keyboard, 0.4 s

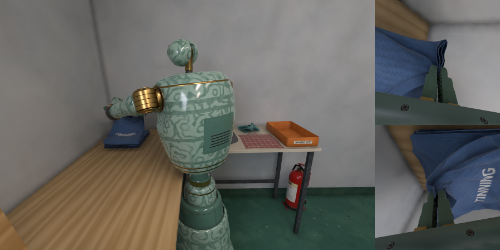R -386 358 1376, -50 76 42, -3 47 -88, 5. L -575 332 1406, -33 54 78, 3 -82 58, 5. Base. Camera 1357, -1 31 95, 100 4 0

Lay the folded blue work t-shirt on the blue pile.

R> d2 f22 w22 i1 x5 L> d2 f16 w7 i1 x5
